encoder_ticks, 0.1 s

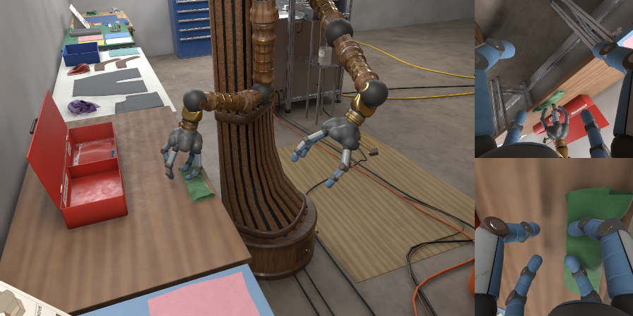R joints 81 -14 22 123 -4 -94 -103, -86 -631 893, -22 -22 -95, 98 -2 -22, 67, tips 0 -44 179, 44 0 179, 0 43 179, -43 0 179. L joints -49 60 -34 26 65 -74 -170, 406 -546 990, -44 -40 -81, 70 -72 -2, 160, tips 0 89 179, 90 0 179, 0 -90 179, -90 0 179. Torso joints 530. Base. Camera 643 -1505 1599, -41 76 -51, 89 46 -3
2970,1884,2301,3445,2000,978,878,67,0,-44,179,44,0,179,0,43,179,-43,0,179,1489,2730,1664,2343,2789,1201,115,160,0,89,179,90,0,179,0,-90,179,-90,0,179,530,0,0,2048

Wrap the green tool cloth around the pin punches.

2968,1876,2297,3451,2000,981,885,68,0,-44,179,44,0,179,0,44,179,-44,0,179,1489,2730,1664,2342,2789,1201,115,159,0,90,179,90,0,178,0,-89,178,-90,0,178,530,0,0,2048
